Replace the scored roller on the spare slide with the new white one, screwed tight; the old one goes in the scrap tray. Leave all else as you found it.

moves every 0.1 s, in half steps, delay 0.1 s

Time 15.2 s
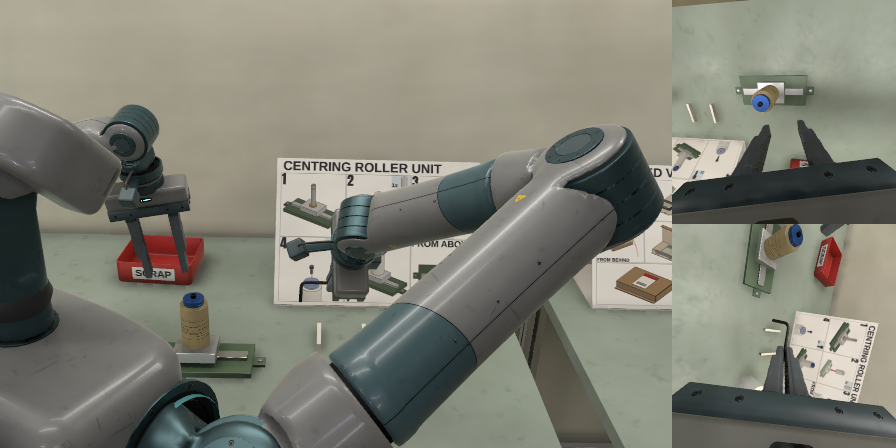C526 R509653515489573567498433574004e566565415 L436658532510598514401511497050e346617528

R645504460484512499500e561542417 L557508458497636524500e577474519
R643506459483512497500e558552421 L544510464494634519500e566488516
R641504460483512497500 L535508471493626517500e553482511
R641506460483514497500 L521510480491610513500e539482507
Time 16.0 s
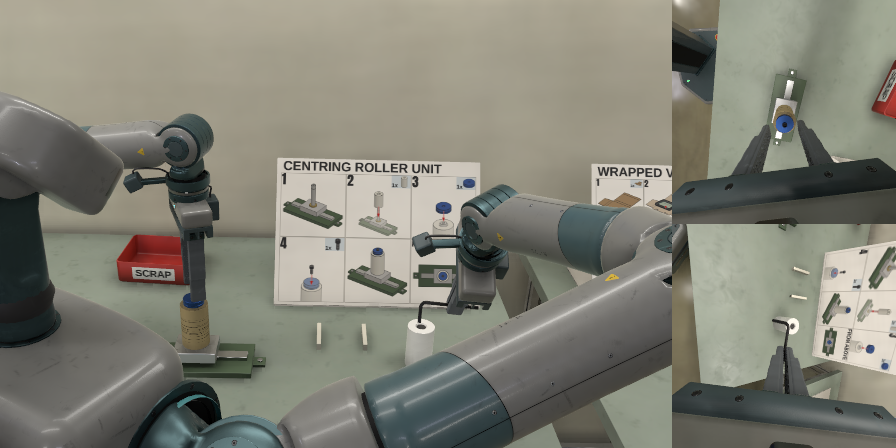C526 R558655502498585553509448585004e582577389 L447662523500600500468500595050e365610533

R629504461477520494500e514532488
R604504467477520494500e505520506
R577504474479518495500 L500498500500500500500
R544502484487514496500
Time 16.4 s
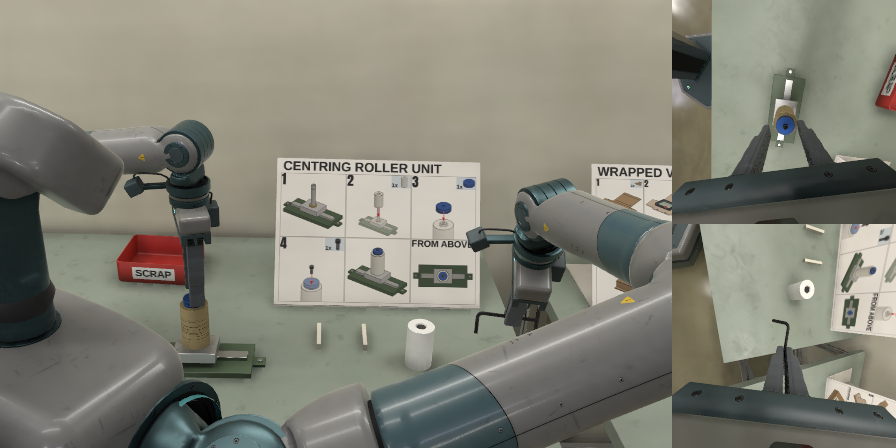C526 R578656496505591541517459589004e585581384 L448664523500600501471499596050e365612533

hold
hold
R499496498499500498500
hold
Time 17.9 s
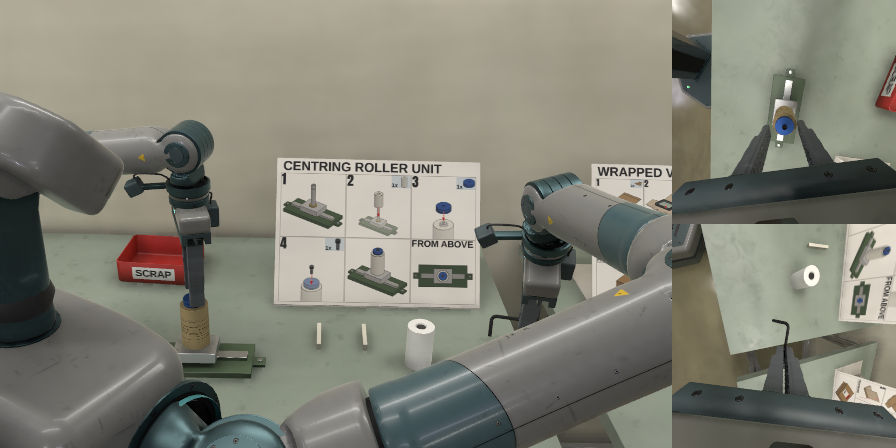C526 R582657495508593536521463590004e584580386 L447664523499600500467500594038e364611533

L495498498501356497500
L498498496499354498500e500472496
L498498496499354498500
L498498496500352500500
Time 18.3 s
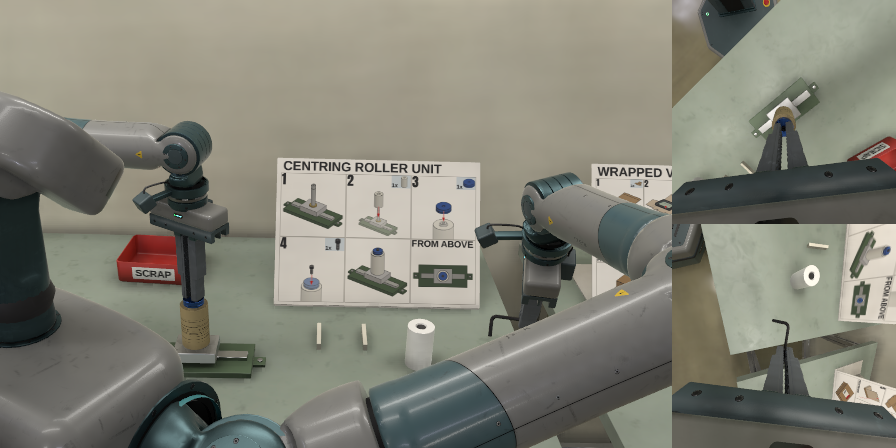C526 R582656495508593536521463590004e584580386 L447664523500600501410500543009e362601531

L498498496500352500500
L498498496500352500500e504486498
L498498496499352498500
L498498496499352498500
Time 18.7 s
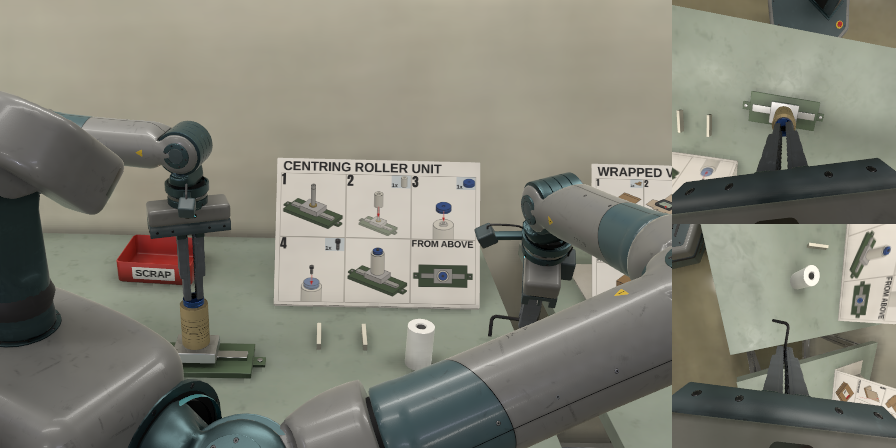C526 R582657495508593536521463590004e584580386 L447664523499600500408500460009e362598531

L498496496502352499500
L498496496500352500500e504486498
L498496496502354499500
L498496496502354499500e503478496
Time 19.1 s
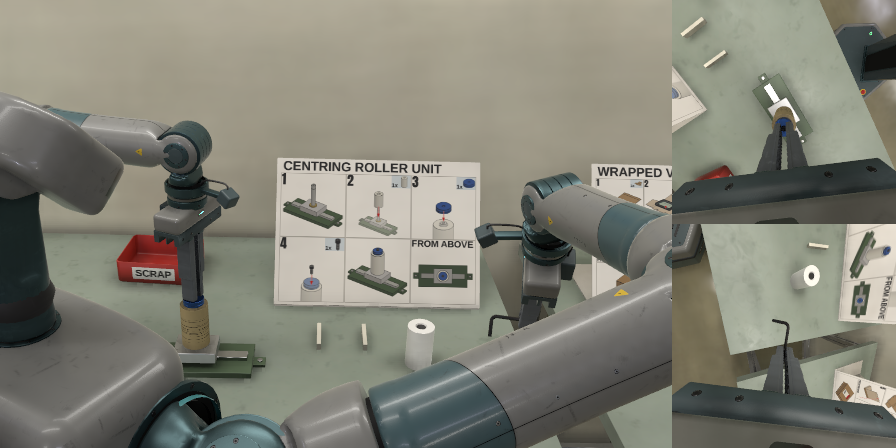C526 R582657495508593536521463590004e584580386 L447664523499600500470500404009e362596530

L499496498502352499500
L499496498500352500500
L499496498500352500500e503482496
L499496498500352500500
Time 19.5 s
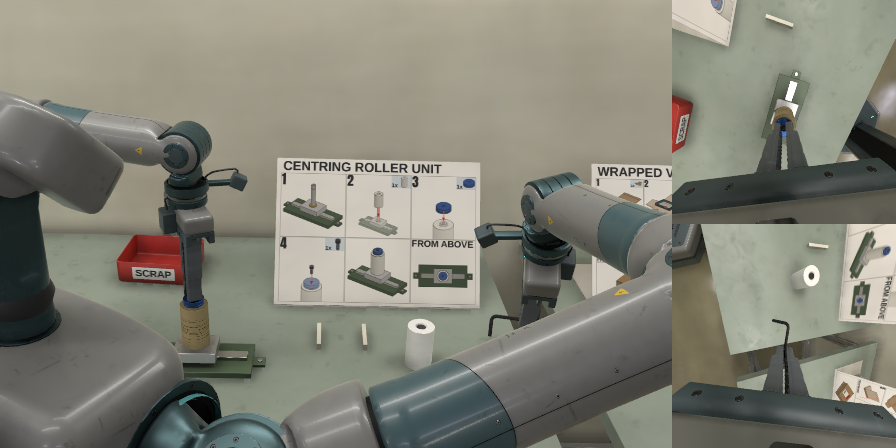C526 R582656495509593536521463590004e584580386 L447664523500600500553501415009e362593530

L499496498502352499500
L499496498502352499500e504478495
L499496498502352499500
L499496498502352499500
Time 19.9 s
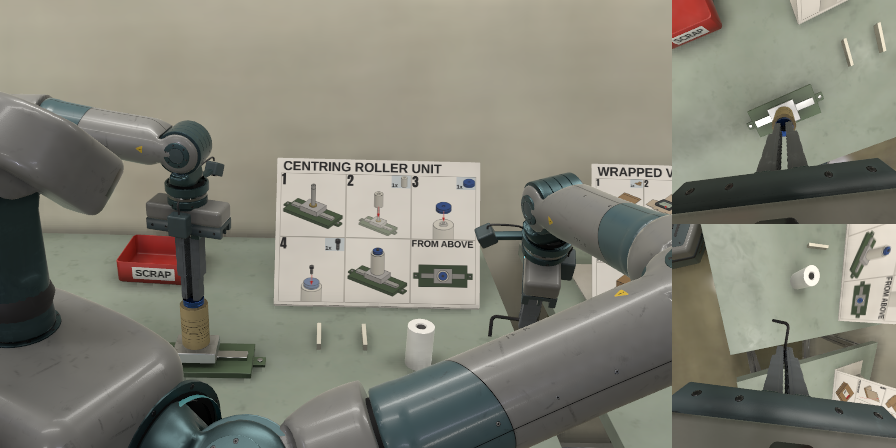C526 R582656495508593536521463590004e584580386 L447664523500600500599500484009e362589529

L499496498500352500500e505472493
L497496499500356500500e508462489
L497496499500392500500
L496496497500438500500
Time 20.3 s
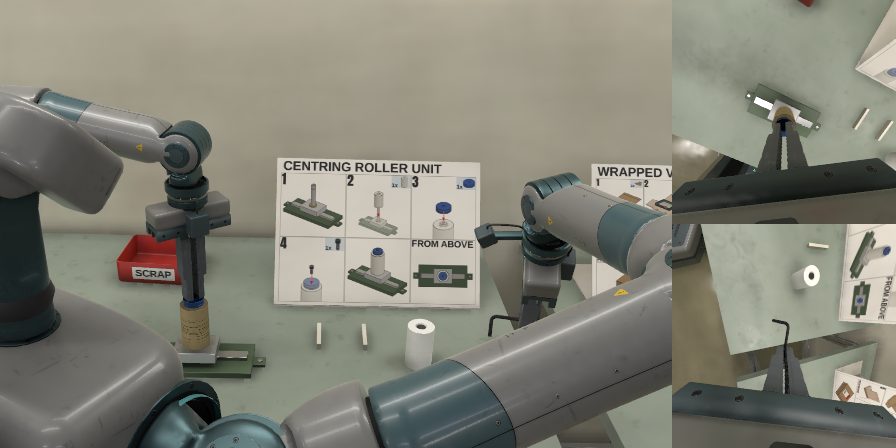C526 R582657495508593536521463590004e584580386 L447664523500600500577500564009e362585528

hold
hold
hold
hold
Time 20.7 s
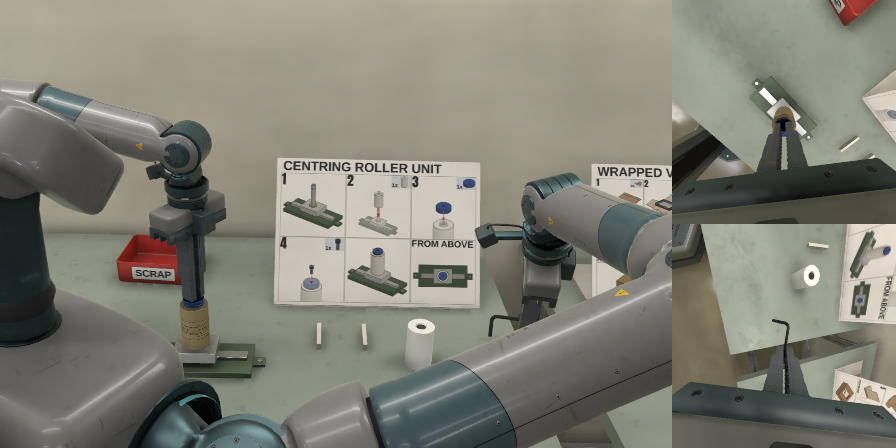C526 R582657495508593536521463590004e584580386 L447664523500600500557500582009e363582527

L496496497500548500510
L496498497500594500507
L497498499500632500500e502524508
L499500498500644500500
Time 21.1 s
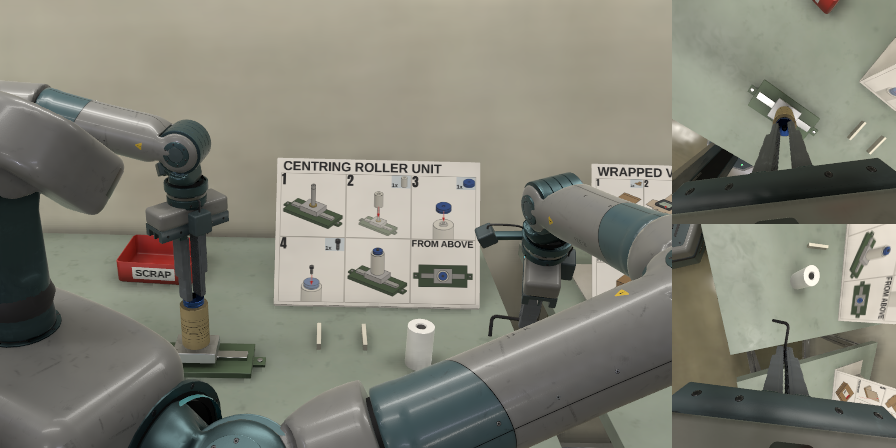C526 R582656495508593537521462590004e584580386 L446664523500600500579500561016e362583527

L500500500500648500500
L499498498500648500500e504522507
L499498498500648500500
L497498499500648500500
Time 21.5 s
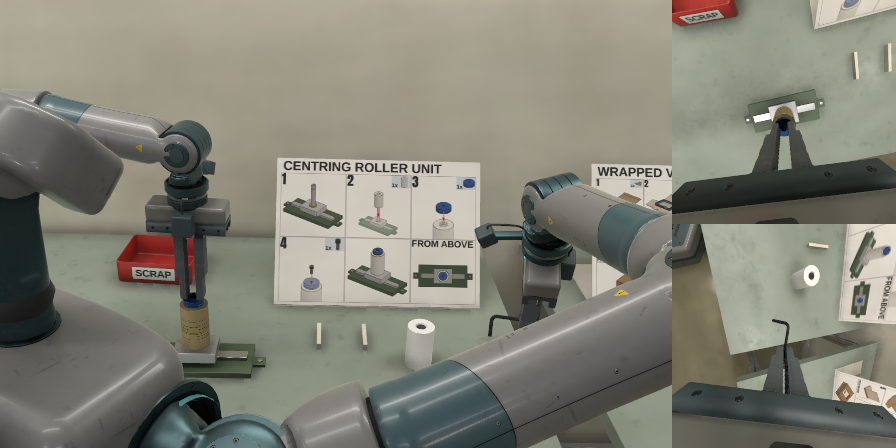C526 R582657495508593536521463590004e584580386 L447664523500600500598500481016e362588528

L499500498500648500500e503520505
L497500499500648500500
L499498498500648500500
L499498498500648500500e503520505
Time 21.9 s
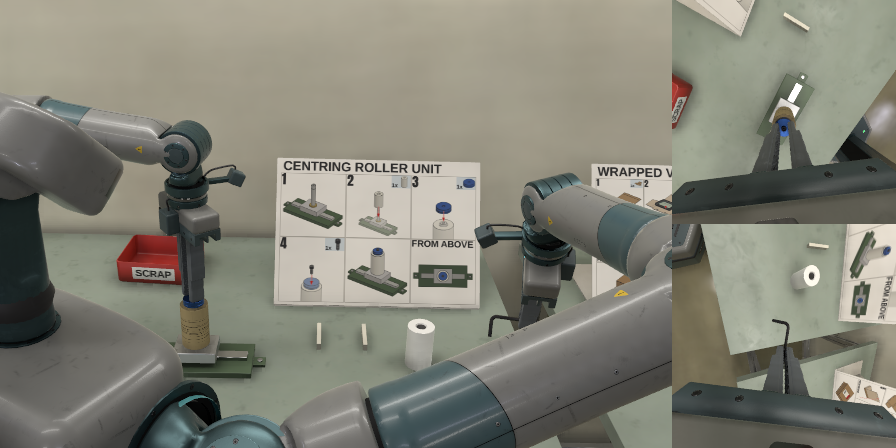C526 R582657495508593536521463590004e584580386 L447664523500600500550500413016e362590529

L499498498500648500500
L497500499500646500500
L497500499500646500500e503522505
L497498499500648500500
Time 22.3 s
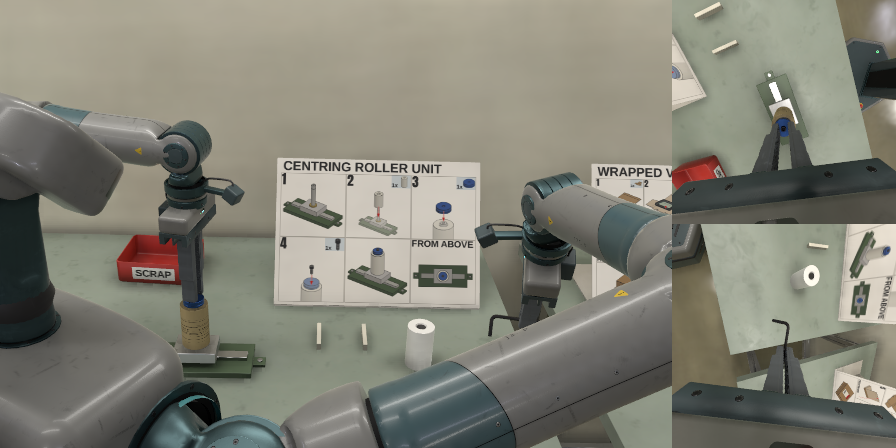C526 R582656495508593537521463590004e584580386 L447664523500600500467500405016e362594530

L499498498500648500500e506514504
L499498498498648501500
L499500498500648500500
L499500498500648500500e506516504
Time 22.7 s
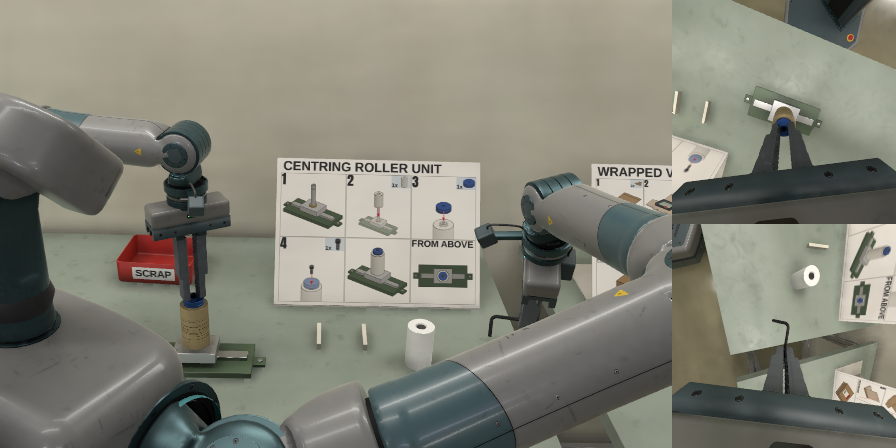C526 R582657495508593536521463590004e584580386 L447664523500600500407500462016e362597530

L496500497501648502500
L499498498501648502500
L499498498501648502500
L499500498500648500500e506516504
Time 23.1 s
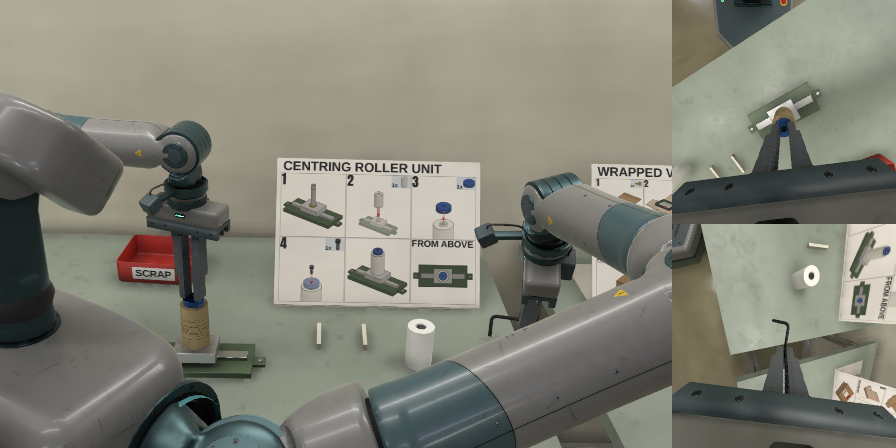C526 R582656495508593536521463590004e584580386 L447664523500600500411500546016e362599531

L497498499500644500500
L497498499500608500500
L499498498500562500500
L499498498500524500500
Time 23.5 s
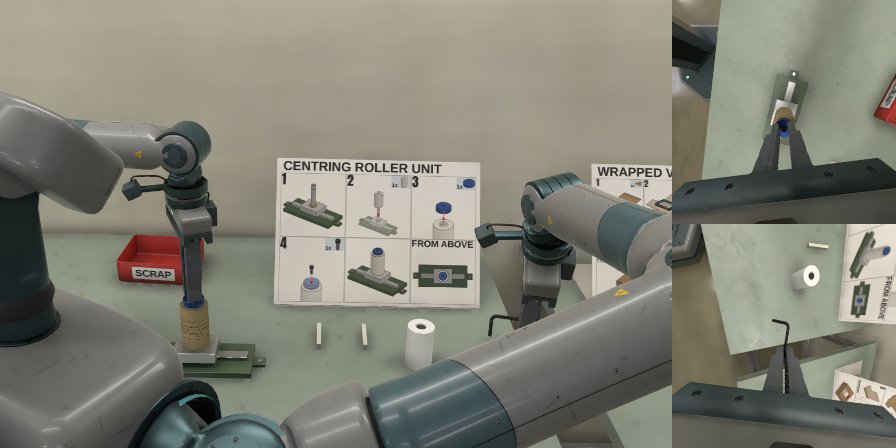C526 R582656495509593537521463590004e584580386 L446664523500600500466500594016e362602531

hold
hold
hold
L499498498500452500484
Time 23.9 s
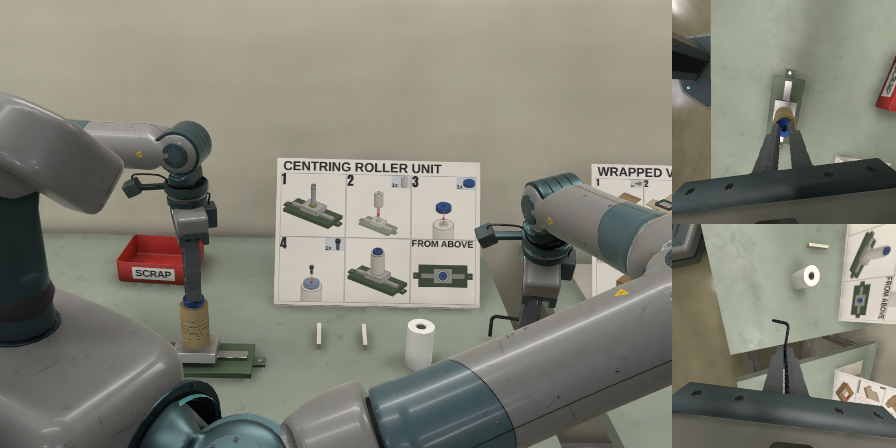C526 R582657495508593536521463590004e584580386 L447664523500600500471500596016e362602532

L499498498500404500500e506490499
L500498500500366500500
L499498498500356500500e505480497
L499498498502354499500
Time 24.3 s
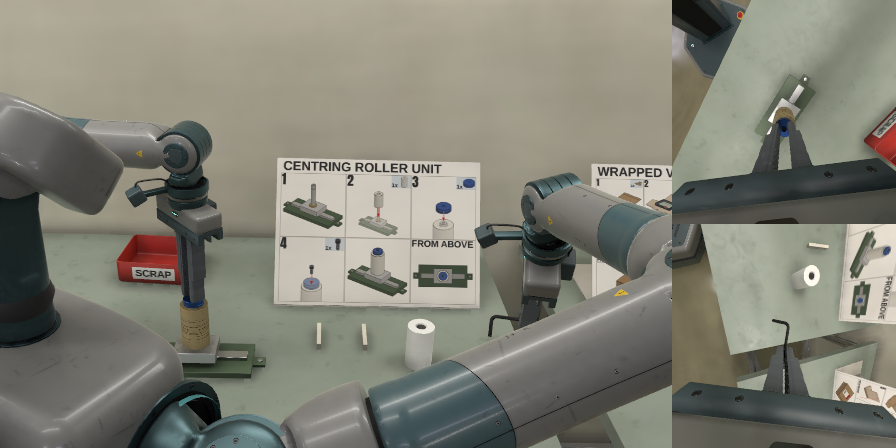C526 R582657495508593536521463590004e584580386 L447664523500600500427500569016e362601531

L499498498502354499500
L499498498502352499500e504486498
L499498498500352500500
L499498498499352498500
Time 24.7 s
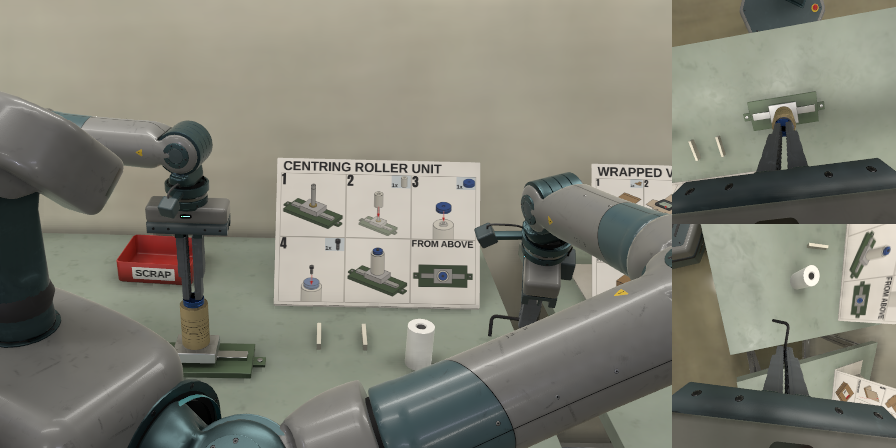C526 R582656495508593536521463590004e584580386 L447664523499600501400499491009e362598531

L499498498499352498500e501486497
L499498498501352497500
L499498498502352499500
L499498498502352499500e503482496
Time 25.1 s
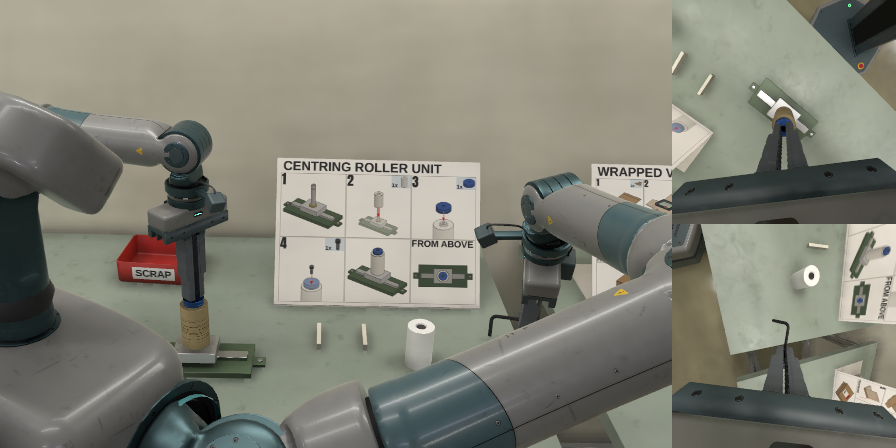C526 R582656495508593536521463590004e584580386 L447664523500600500442500419009e362596530

L499498498502352499500
L499498498502352499500
L499498498502352499500e503482496
L499498498502354499500
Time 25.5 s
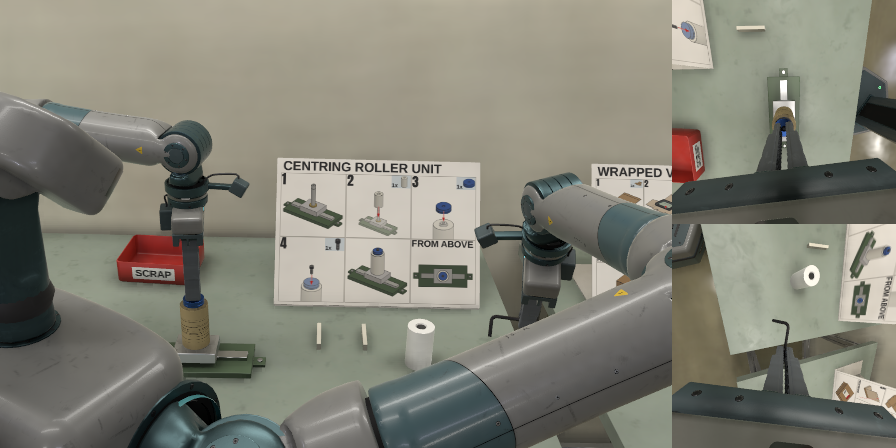C526 R582657495508593536521463590004e584580386 L447664523499600500523500403009e362593530

L499498498502354499500
L499498498502352499500e504480495
L499498498502352499500
L499498498500352500500
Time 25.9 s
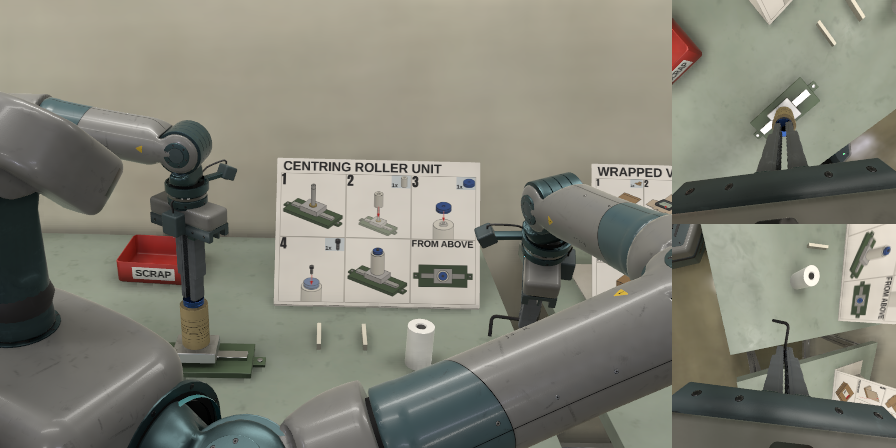C526 R582656495509593536521463590004e584580386 L447664523500600500588501453009e362590529

L499498498500352500500e506478495
L499498498500352500500
L499498498502352499500
L499498498502356499500e506478495
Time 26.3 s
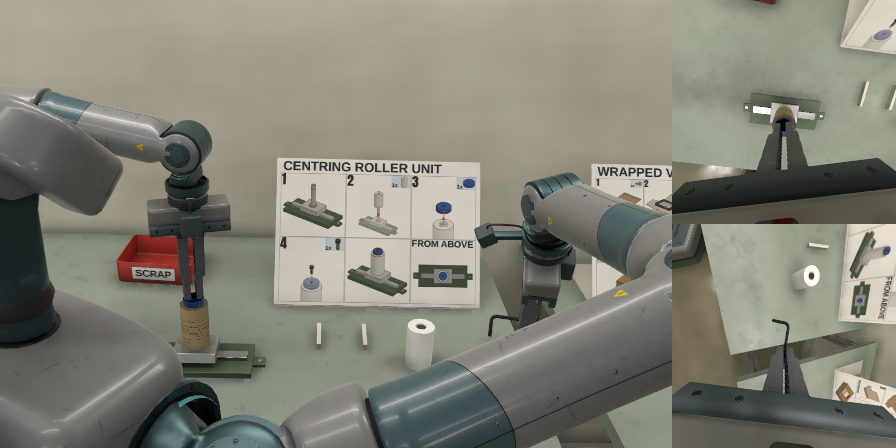C526 R582656495509593536521463590004e584580386 L447664523499600500593501536009e363586528

L499498498502392499500
L499498498500438500500
L499498498500476500500
hold
